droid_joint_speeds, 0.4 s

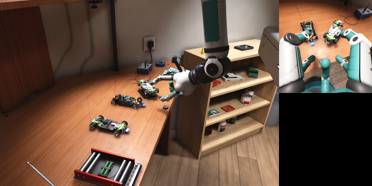R joints 38 59 137 -12 -67 135, 442 -232 76, 72 -31 -62, -69 -41 -60, 74, tips 0 -74 146, 70 -23 147, 24 33 146, 13 -17 93, -38 -13 147. Torso joints 765. Camera 295 548 475, 29 -84 -46, -95 -32 -1

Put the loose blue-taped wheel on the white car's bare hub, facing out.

[0.18, 0.19, -0.01, -0.32, -0.21, -0.02, 0.52, 0.000, 0.000, 0.000, 0.000, 0.000, 0.000, 0.000, 0.000, 0.000, 0.000, 0.000, 0.000, 0.000, 0.000, 0.000, 0.000]
